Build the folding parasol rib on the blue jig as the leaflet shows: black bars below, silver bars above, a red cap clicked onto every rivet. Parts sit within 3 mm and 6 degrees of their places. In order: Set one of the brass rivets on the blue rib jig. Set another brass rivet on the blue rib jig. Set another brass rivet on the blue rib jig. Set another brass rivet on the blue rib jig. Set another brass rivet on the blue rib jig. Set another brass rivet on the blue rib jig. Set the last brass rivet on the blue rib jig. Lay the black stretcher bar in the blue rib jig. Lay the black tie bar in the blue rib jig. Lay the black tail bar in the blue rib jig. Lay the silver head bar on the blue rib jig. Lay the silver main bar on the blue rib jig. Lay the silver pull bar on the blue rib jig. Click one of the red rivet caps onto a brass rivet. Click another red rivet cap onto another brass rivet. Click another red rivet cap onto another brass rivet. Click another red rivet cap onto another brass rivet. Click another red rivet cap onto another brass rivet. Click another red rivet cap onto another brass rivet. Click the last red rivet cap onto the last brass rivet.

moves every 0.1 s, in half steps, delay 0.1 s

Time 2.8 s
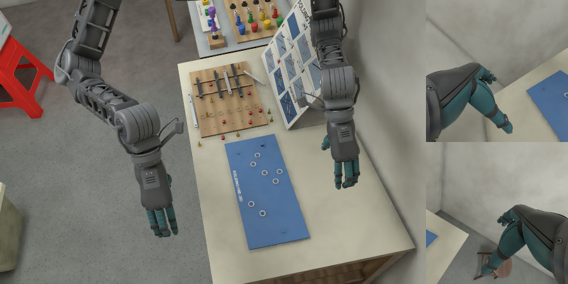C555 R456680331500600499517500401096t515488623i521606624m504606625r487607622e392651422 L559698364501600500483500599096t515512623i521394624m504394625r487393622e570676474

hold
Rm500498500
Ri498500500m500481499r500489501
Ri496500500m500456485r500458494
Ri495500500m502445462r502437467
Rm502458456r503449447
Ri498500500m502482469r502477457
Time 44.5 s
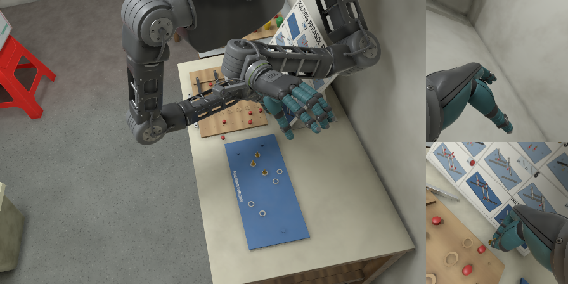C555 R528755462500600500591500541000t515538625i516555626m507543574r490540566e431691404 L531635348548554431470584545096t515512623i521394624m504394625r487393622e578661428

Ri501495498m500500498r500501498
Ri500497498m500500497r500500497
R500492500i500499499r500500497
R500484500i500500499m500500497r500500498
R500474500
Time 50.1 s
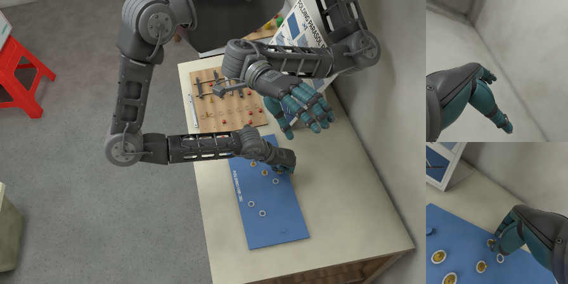C555 R531753394499600499600501506007t515531624i515563626m506543574r490540566e422679379 L531635348548554431470584545096t515512623i521394624m504394625r487393622e578661428

R500468500
R500474500m500500501
R501486498
hold
hold
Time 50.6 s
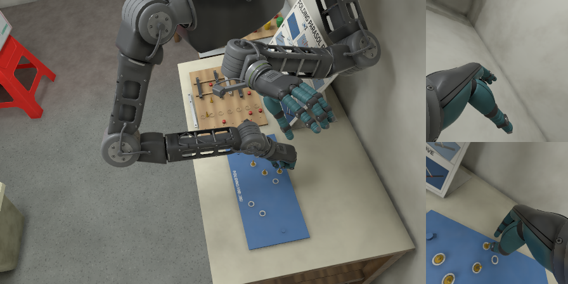C555 R531747394499600499600501506006t515531624i515562626m506543574r490540566e421677377 L531635348548554431470584545096t515512623i521394624m504394625r487393622e578661428

hold
R494486508
R483472517500498500500
R465468535500494500500
R449472554500490500500
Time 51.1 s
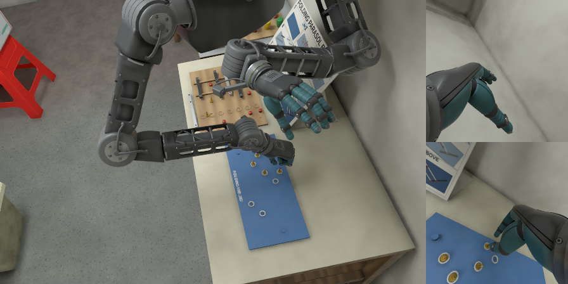C555 R529743397499600499600501508006t515531624i515562626m506543574r490540566e419676377 L531635348548554431470584545096t515512623i521394624m504394625r487393622e578661428

R436482569500486500500
R430488577500484500500
R427494580502480501500
R425496578502478501500
R425498578501476498500
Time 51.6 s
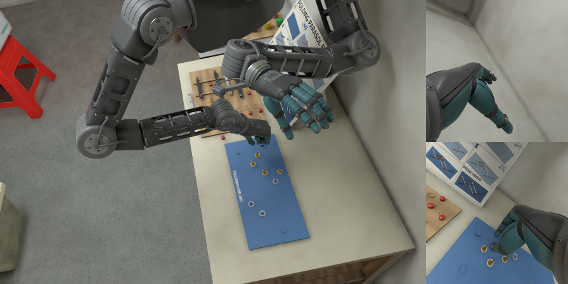C555 R511739416499600499597501523006t515531624i515562626m506543574r490540566e406670380 L531635348548554431470584545096t515512623i521394624m504394625r487393622e578661428

R427500580501474498500
R427500580500472500500
R427500580500472500500
R425502578502474501500
R427504577502476501500
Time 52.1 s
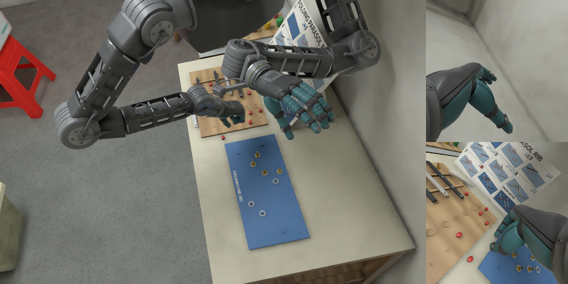C555 R490739438500600499589500546006t515531624i515562626m506543574r490540566e396661383 L531635348548554431470584545096t515512623i521394624m504394625r487393622e578661428

R428506578500478500500
R430508577500480500500
R439512566502484501500e486490514
R450516552502488501500e492496512
R467522535500492500500e495502512
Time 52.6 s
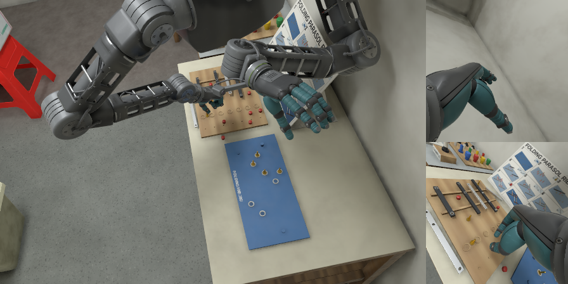C555 R472741457500600500579500561006t515531624i515562626m506543574r490540566e390657388 L531635348548554431470584545096t515512623i521394624m504394625r487393622e578661428

R479524524e499508510
R491522511500498500500e503510505
R497520503e503508503
R501516498e503506503
R500512500
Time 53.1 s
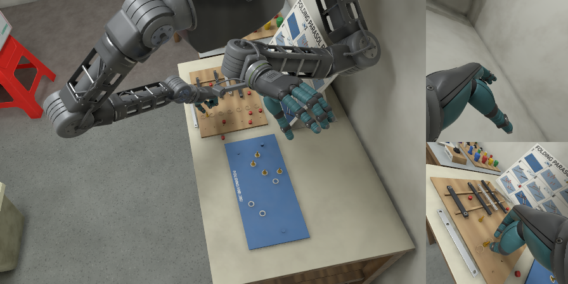C555 R468747461500600500577500564006t515531624i515562626m506543574r490540566e390659391 L531635348548554431470584545096t515512623i521394624m504394625r487393622e578661428

R500506500
hold
hold
R497506503
R496512505
R498518506
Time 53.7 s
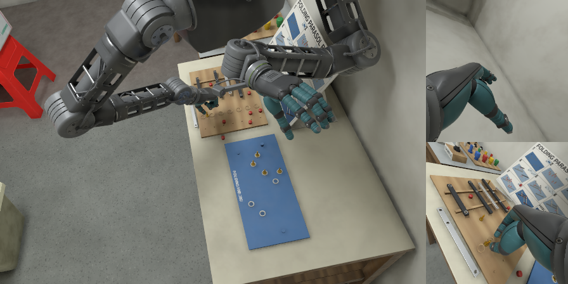C555 R468748461500600500577500564006t515531624i515562626m506543574r490540566e391660391 L531635348548554431470584545096t515512623i521394624m504394625r487393622e578661428

R499520504
R499516502
R498510499
hold
R500502500
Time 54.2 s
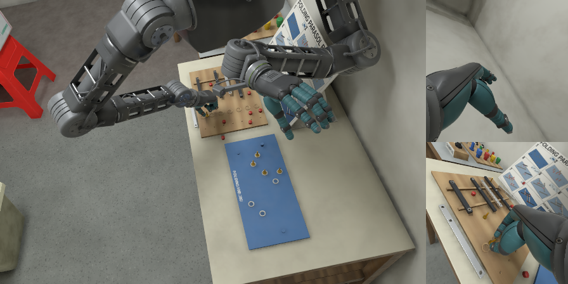C555 R467753462500600500577500564006t515531624i515562626m506543574r490540566e391661393 L531635348548554431470584545096t515512623i521394624m504394625r487393622e578661428

Rt500505500i501493500
R500500500
Rt500505500i501492499
Rt500505500i501493499
Rt500504500
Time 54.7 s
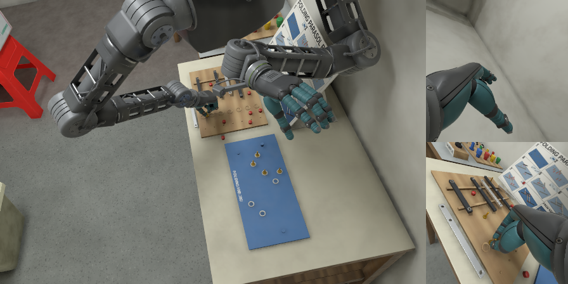C555 R467753462500600500577500564000t515536624i516555626m506543574r490540566e391661393 L531635348548554431470584545096t515512623i521394624m504394625r487393622e578661428

Rt500502499i500497499
R500498500t500503498i500497498m500500498r500500498
R500490500m500500497r500500497
R500478500t501505499i501496499
R500468500m500500497r500500498
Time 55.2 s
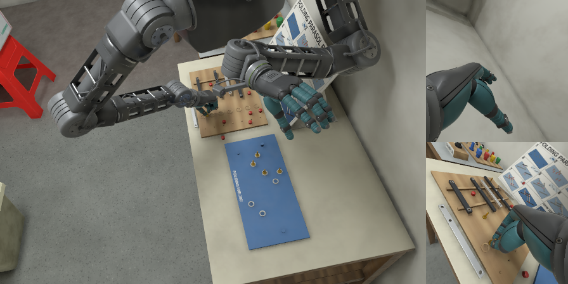C555 R467752462500600500577500564000t515537624i516554625m506543573r490541564e391661392 L531635348548554431470584545096t515512623i521394624m504394625r487393622e578661428

R500466500
R500472500
R500480500
R500490500
hold
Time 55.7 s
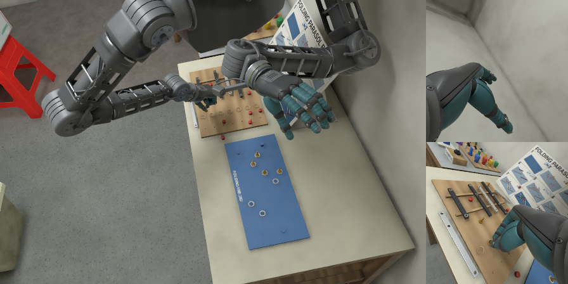C555 R467744462500600500577500564000t515537624i517554626m506543570r490540562e389658391 L531635348548554431470584545096t515512623i521394624m504394625r487393622e578661428

hold
R506488492
R514476480500502500500
R529474459500506500500
R542480441500510500500
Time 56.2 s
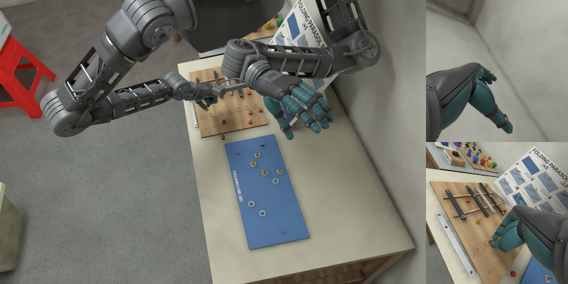C555 R469741460500600500578500563000t515537624i517554626m506543570r490540562e389657390 L531635348548554431470584545096t515512623i521394624m504394625r487393622e578661428

R557486427501512498500
R562490418501516498500
R561496416500520500500
R563498417500522500500
R563500417498524499500
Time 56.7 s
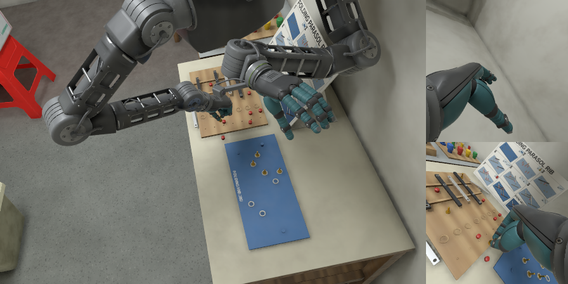C555 R483738441500600500585500552000t515537624i517554626m506543570r490540562e393656382 L531635348548554431470584545096t515512623i521394624m504394625r487393622e578661428

R563500417500526497500
R563500417500528497500
R563500417498528499500
R563500417500526500500
R563500417500526500500e533520483
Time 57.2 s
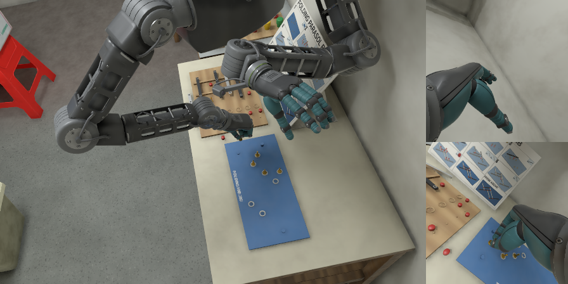C555 R501738418502600500595498530000t515537624i517554626m506543570r490540562e398660378 L531635348548554431470584545096t515512623i521394624m504394625r487393622e578661428

R563502417498522499500
R563506417498518499500
R562510418498516499500
R559514421498512499500
R549520436500508500500
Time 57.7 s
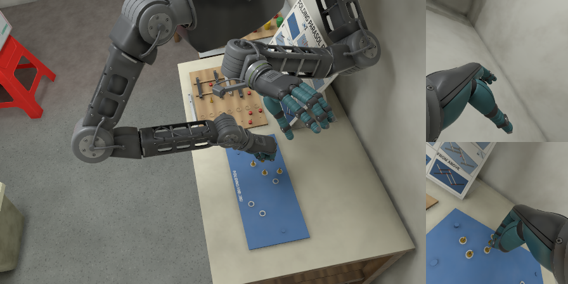C555 R518739396502600499599498511000t515537624i517554626m506543570r490540562e409666374 L531635348549554431470584545096t515512623i521394624m504394625r487393622e578661428

R536526452500506500500
R519532474
R506532492
R500528500
R499522502
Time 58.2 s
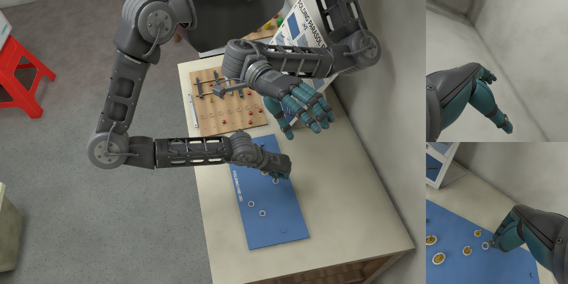C555 R526746385502600499600498506000t515537624i517554626m506543570r490540562e416670372 L531635348549554431470584545096t515512623i521394624m504394625r487393622e578661428

R499516502
R499510502
R500506500
hold
R500500500
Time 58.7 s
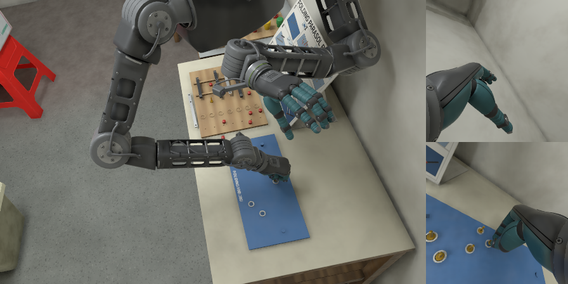C555 R526750385502600499600498506000t515537624i517554626m506543570r490540562e417672373 L531635348548554431470584545096t515512623i521394624m504394625r487393622e578661428

hold
hold
R500504500
R500506500
R500510500
R500510500501500498500
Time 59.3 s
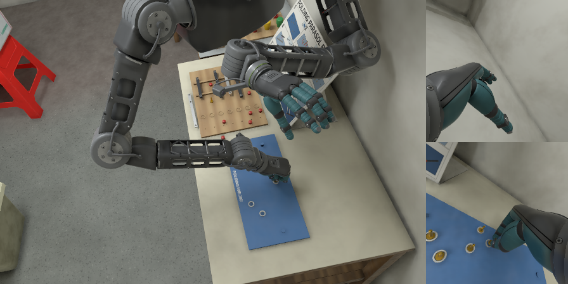C555 R526751385502600499600498506000t515537624i517554626m506543570r490540562e417672373 L531635348548554431470584545096t515512623i521394624m504394625r487393622e578661428

R499508502
R499506502t501503499i500496499m500500499
R500504500t500501500i500499500m500500499
Rt500499500i500501500m500500501
Rt500497500i500503500m500500501
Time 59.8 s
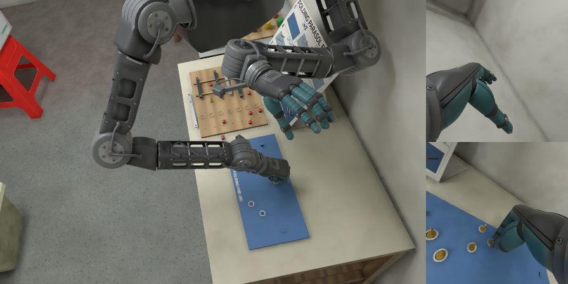C555 R526753385503600500600497506000t516537625i516554626m506543569r490540562e418672374 L531635348548554431470584545096t515512623i521394624m504394625r487393622e578661428

Rt500495500i500505500
Rt500494500i499508499m500500502r500500502
Rt500497500i499506500r500500503
Ri499503500m500500502
R500498500m500500502r500500502
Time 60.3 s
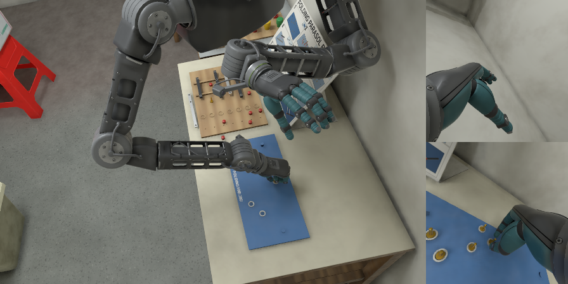C555 R526753385503600500600497506006t515531625i516562626m506543572r490540564e418672374 L531635348548554431470584545096t515512623i521394624m504394625r487393622e578661428

R500486500
R500472500
R500470500
R498476499m500500501
R500486500
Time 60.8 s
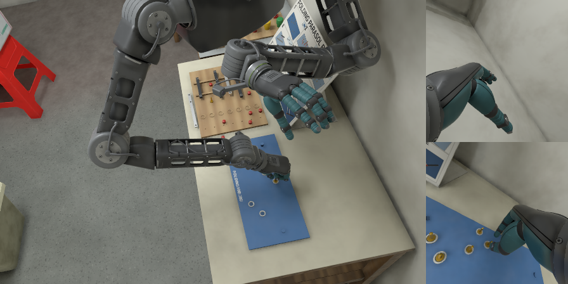C555 R526748385503600500600497506006t515531625i516562626m506543574r490540566e416671373 L531635348548554431470584545096t515512623i521394624m504394625r487393622e578661428

hold
hold
R495484509
R487470521
R472470545500498500500
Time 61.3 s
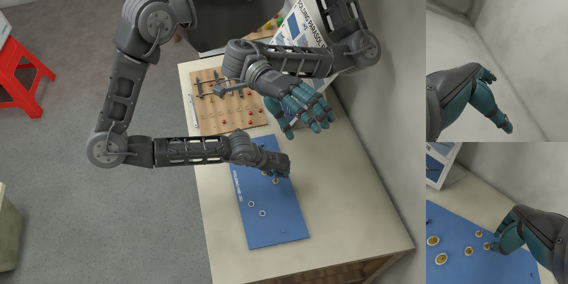C555 R526744387503600499600497506006t515531625i515562626m506543574r490540566e415670372 L531635348548554431470584545096t515512623i521394624m504394625r487393622e578661428

R460476568500496500500
R453482586500494500500
R447488594499492502500
R444492597500490503500e465492528
R445496598502488501500e468490528
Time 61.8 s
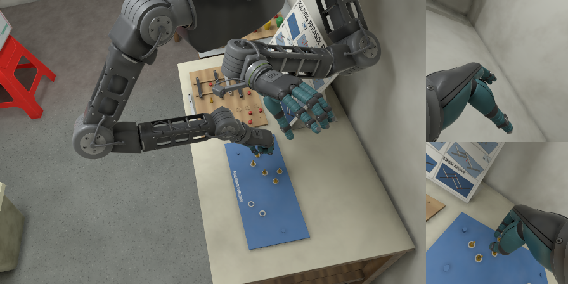C555 R513739407502600499599498512006t515531625i515562626m506543574r490540566e406668379 L531635348548554431470584545096t515512623i521394624m504394625r487393622e578661428

R447498597500488500500e470492532
R447500597500486500500e470492535
R445500595502486501500
R445500595502486501500
R445500598500484503500
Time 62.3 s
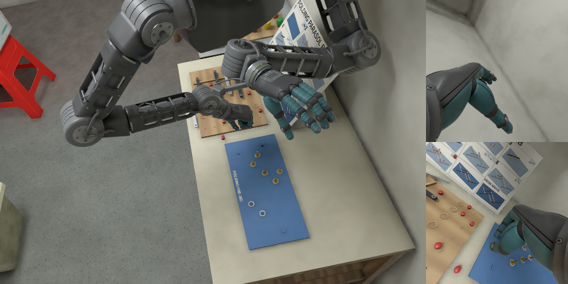C555 R498739433502600500597498524006t515531625i515562626m506543574r490540566e397665388 L531635348548554431470584545096t515512623i521394624m504394625r487393622e578661428

R445500598499484502500
R447500597500486500500
R445502598502488501500
R444504597502490501500
R447508594500492500500e485496545
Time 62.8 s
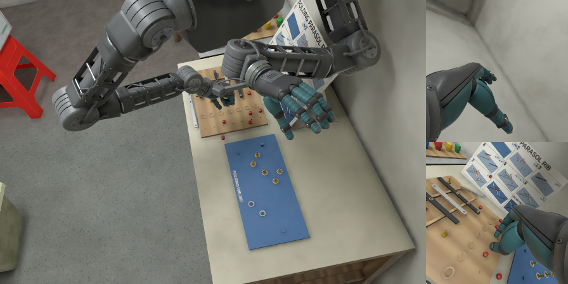C555 R483739460501600500593499536006t515531625i515562626m506543574r490540566e391663399 L531635348548554431470584545096t515512623i521394624m504394625r487393622e578661428

R453512583499492502500
R462516570500494500500
R473520550502496501500
R483524530
R494524513500498500500
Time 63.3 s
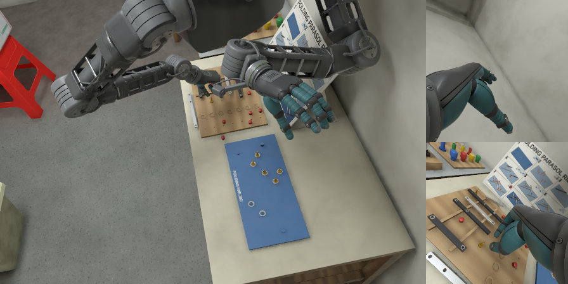C555 R472743478500600500591500541006t515531625i515562626m506543574r490540566e388663410 L531635348548554431469584545096t515512623i521394624m504394625r487393622e578661428

R499522504
R498518499
R498512499
R500506500
hold
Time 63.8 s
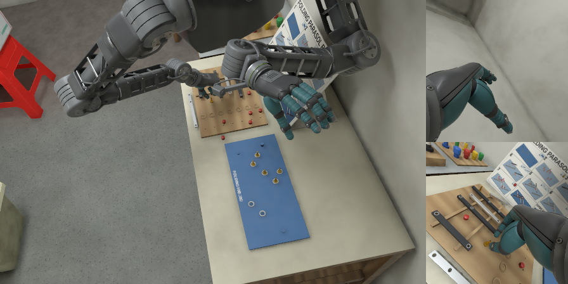C555 R472748479500600500591500542006t515531625i515562626m506543574r490540566e389664412 L531635348548554431470584545096t515512623i521394624m504394625r487393622e578661428

hold
hold
R500506503
R498512506
R498518506
R497520503
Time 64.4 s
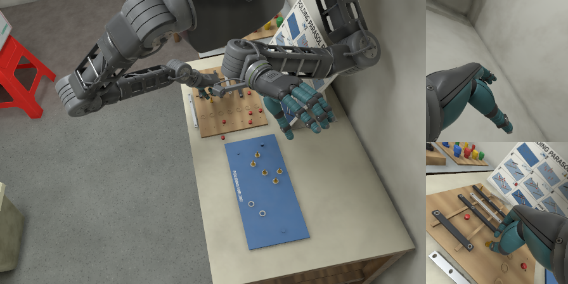C555 R472750480500600500591500542006t515531625i515562626m506543574r490540566e389665413 L531635348548554431470584545096t515512623i521394624m504394625r487393622e578661428

R500516500
R500512500
hold
hold
Rt500506500i501494500
hold
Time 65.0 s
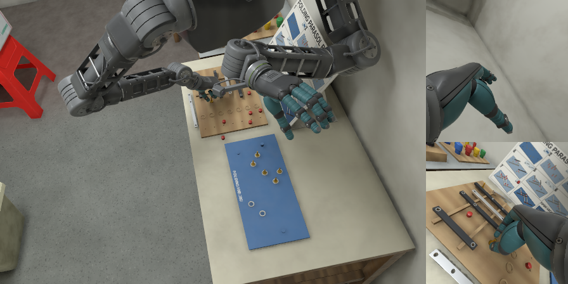C555 R472753480500600500591500542006t515531625i515562626m506543574r490540566e390666414 L531635348548554431470584545096t515512623i521394624m504394625r487393622e578661428

Ri501493500
Rt499505500i500493500
R500498500t499505500
R500490500t500502499
R500478500t501504498i501495498m500500498r500500499
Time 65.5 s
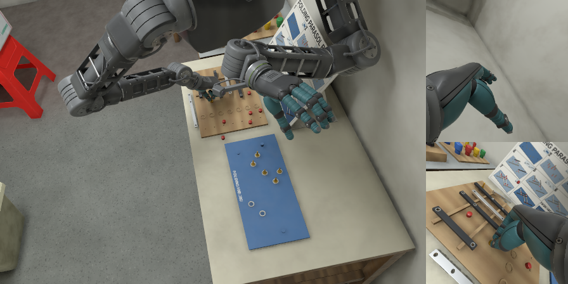C555 R472753480500600500591500542000t515537625i516554626m506543574r490540566e390666414 L531635348548554431470584545096t515512623i521394624m504394625r487393622e578661428

R500468500m500500497r500500497
R500466500i501497499m500500497
R500472500i500499499m500500497r500500497
R500480500
R499490502
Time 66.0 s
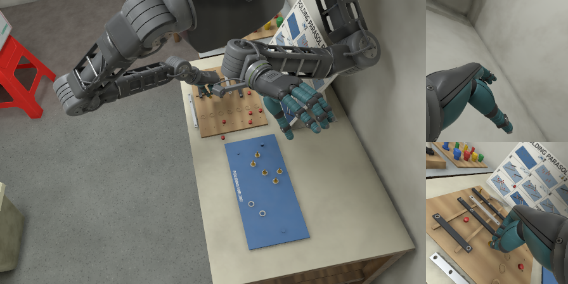C555 R472745480500600500591500542000t515535625i517551625m506543571r490540563e388664412 L531635348548554431470584545096t515512623i521394624m504394625r487393622e578661428

hold
R500500500
hold
R501498496
R503486487500502500500
R508476472500504500500
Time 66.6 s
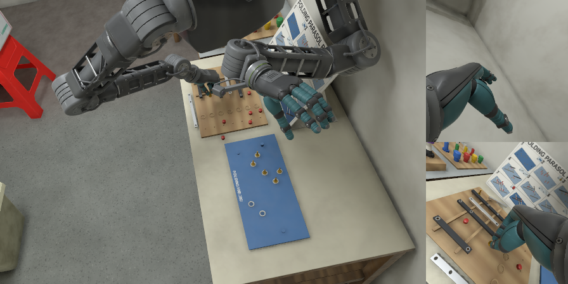C555 R472744480500600500591500542000t515535625i517551625m506543570r490540562e388663412 L531635348548554431470584545096t515512623i521394624m504394625r487393622e578661428

R514474446500508500500
R522480422500512500500
R526486404500516500500e500484445
R530492394500520500500
R531496393500524500500
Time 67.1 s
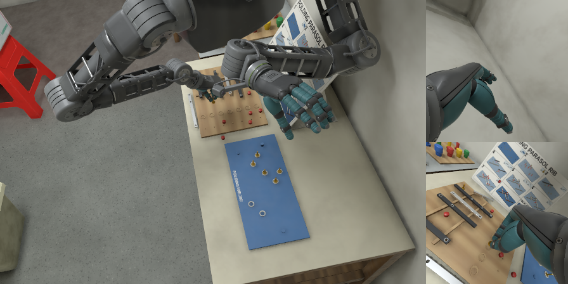C555 R476738464500600500594500534000t515535625i517551625m506543570r490540562e386659403 L531635348548554431470584545096t515512623i521394624m504394625r487393622e578661428

R531498393500528500500
R531500393500534500500
R530502391498536499500
R528502393498538499500
R528500393500538500500
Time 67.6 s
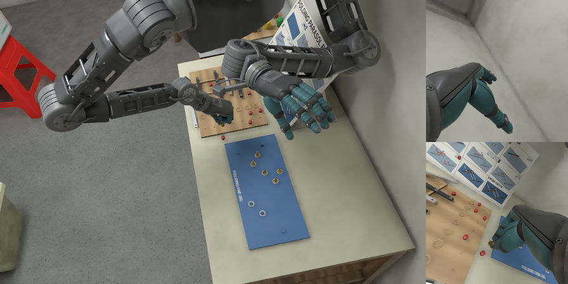C555 R485738435500600500600500506000t515535625i517551625m506543570r490540562e387654392 L531635348548554431470584545096t515512623i521394624m504394625r487393622e578661428

R531500393500538500500
R531500393498536499500e513504479
R530502394498536499500e515506479
R530502391498534499500
R531502393500530500500
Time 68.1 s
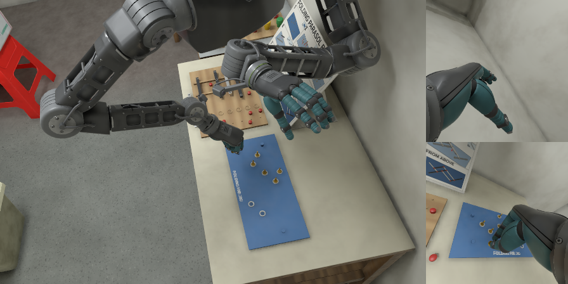C555 R493738405501600500596499472000t515535625i517551625m506543570r490540562e389654387 L531635348548554431470584545096t515512623i521394624m504394625r487393622e578661428

R531502393500526500500
R531504393498522499500
R530510397497518500500
R525518409499512502500
R521524426500508500500
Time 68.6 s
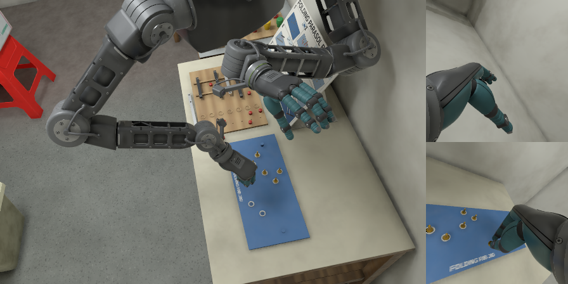C555 R502739376501600500587499450000t515535625i517551625m506543570r490540562e395658382 L531635348548554431470584545096t515512623i521394624m504394625r487393622e578661428

R512532455
R506536481500502500500
R503532497
R500524500
R499518502
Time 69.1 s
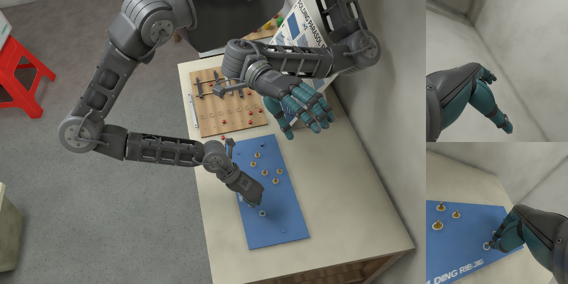C555 R505747365501600500585499447000t515535625i517551625m506543570r490540562e400663381 L531635348548554431470584545096t515512623i521394624m504394625r487393622e578661428

R499512502
hold
hold
hold
R501504498
R501508498498500499500
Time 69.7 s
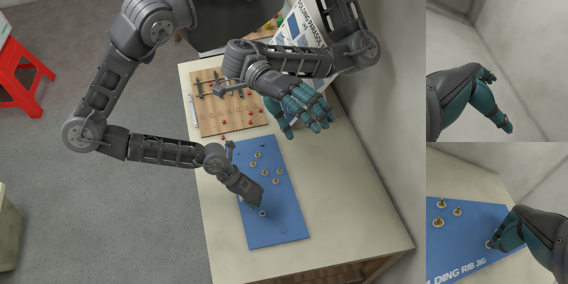C555 R505750366501600500585499447000t515535625i517551625m506543570r490540562e400665382 L531635348548554431470584545096t515512623i521394624m504394625r487393622e578661428

R500510500
R500510500
R498510499
R498508499t501505499
Rt500502499i500500501
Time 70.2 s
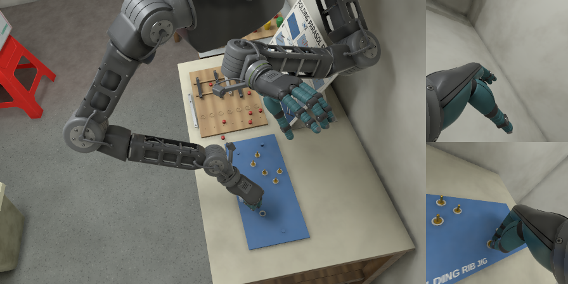C555 R505752365502600499585498447000t515535625i517551625m506543570r490540562e401666383 L531635348548554431470584545096t515512623i521394624m504394625r487393622e578661428

Rt500499500i500501500
R500500500t500497500i500503501
Rt500495500i499504501
Rt500491499i498513500m500500502r500500502
Rt500497499i498511500m500500503r500500503
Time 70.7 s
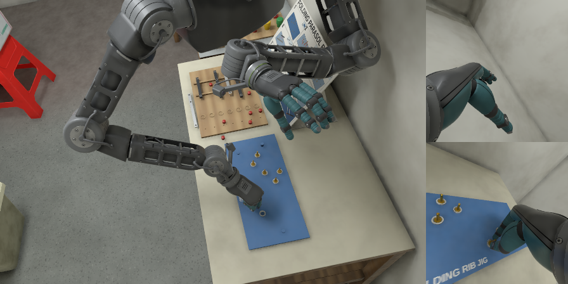C555 R505753365502600499585498447002t515532625i516555627m506543570r490540562e401666383 L531635348548554431470584545096t515512623i521394624m504394625r487393622e578661428

Rt500501500i499507499m500500503r500500503
Rt500504500i500501499m500500502r500500502
Ri500498499r500500502
R500498500m500500501
R500486500
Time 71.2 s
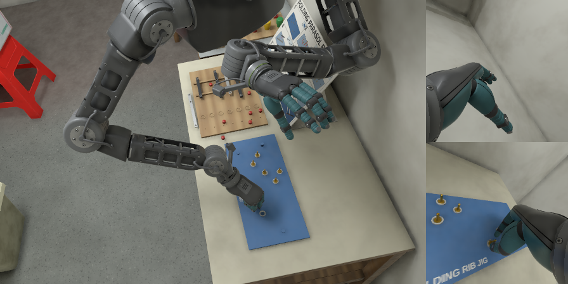C555 R505753365502600499585498447006t515531624i515562625m506543574r490540566e401666383 L531635348548554431470584545096t515512623i521394624m504394625r487393622e578661428

R500474500
R498470499
R500476500
R500486500
hold
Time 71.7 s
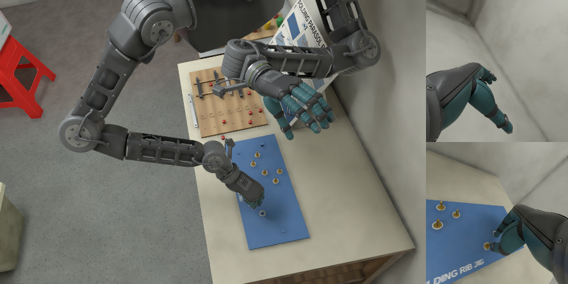C555 R505747365502600499585498447006t515532624i515562625m506543574r490540566e399664381 L531635348548554431470584545096t515512623i521394624m504394625r487393622e578661428

hold
hold
R501486508
R501474524500498500500
R500470550500494500500e488488498
R497476574500490500500
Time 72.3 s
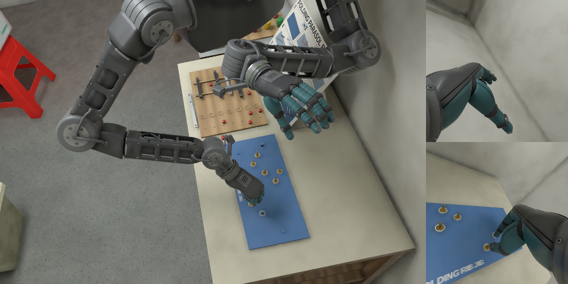C555 R505743367502600499585498447006t515532624i515562625m506543574r490540566e398662381 L531635348548554431470584545096t515512623i521394624m504394625r487393622e578661428

R499482591500486500500
R500488602502482501500
R500494608502478501500
R499496607500474500500
R499498607500470500500
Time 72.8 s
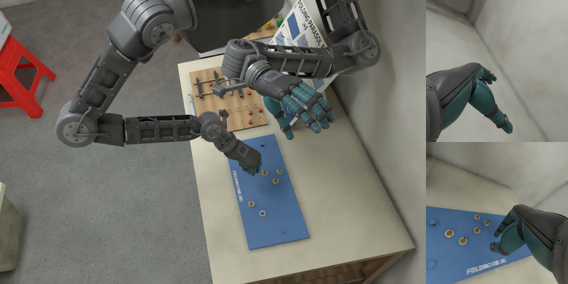C555 R504739392501600499592499460006t515532624i515562625m506543574r490540566e396663386 L531635348548554431470584545096t515512623i521394624m504394625r487393622e578661428

R500500605500468500500
R501500606501466498500
R500498608502466501500
R499498607502464501500
R499500607500464500500
